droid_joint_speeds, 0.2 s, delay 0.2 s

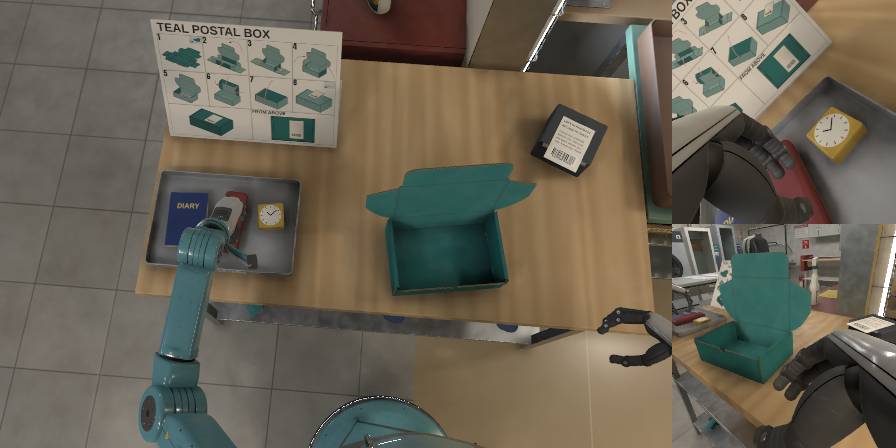R joints -35 53 39 109 117 -67 -17, 309 -370 152, -13 70 -70, 96 26 9, 39, tips 15 20 124, 21 74 125, 4 74 125. L joints 32 37 -17 89 38 -69 7, 561 349 69, 0 0 -100, -99 11 0, 32, tips 16 -23 124, 21 -70 125, 4 -71 126. Torso joints 363. Base. Camera 188 145 1249, 31 0 -95, 0 -100 0

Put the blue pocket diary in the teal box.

[-0.01, -0.02, 0.02, -0.01, 0.01, -0.02, -0.02, 0.59, 0.000, 0.000, 0.000, 0.000, 0.000, 0.000, 0.000, 0.000, 0.000, -0.02, 0.01, 0.00, 0.05, -0.01, -0.02, 0.03, 0.67, 0.000, 0.000, 0.000, 0.000, 0.000, 0.000, 0.000, 0.000, 0.000, 0.000, 0.134, 0.139, 0.16]
